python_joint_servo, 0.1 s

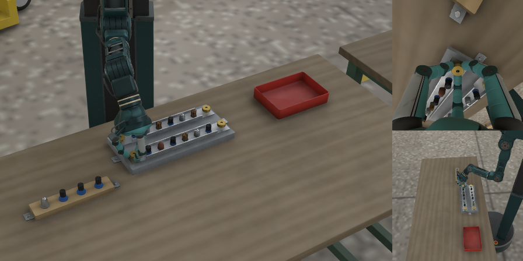R joints -3 -5 107 16 -65 155, 410 46 44, 0 0 -100, -89 -45 0, 20, tips 0 -18 153, 15 9 153, -16 9 153. Torso joints 813. Base. Camera 1784 60 1229, -77 9 -63, 8 100 4
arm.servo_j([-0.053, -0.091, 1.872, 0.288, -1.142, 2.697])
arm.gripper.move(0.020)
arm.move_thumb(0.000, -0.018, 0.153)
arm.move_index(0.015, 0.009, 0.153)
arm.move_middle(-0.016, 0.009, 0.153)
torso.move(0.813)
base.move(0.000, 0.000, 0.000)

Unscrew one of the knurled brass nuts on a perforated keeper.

arm.servo_j([0.034, -0.034, 1.811, 0.561, -1.362, 2.193])
arm.gripper.move(0.004)
arm.move_thumb(0.000, -0.002, 0.144)
arm.move_index(-0.005, -0.003, 0.139)
arm.move_middle(0.004, -0.003, 0.139)
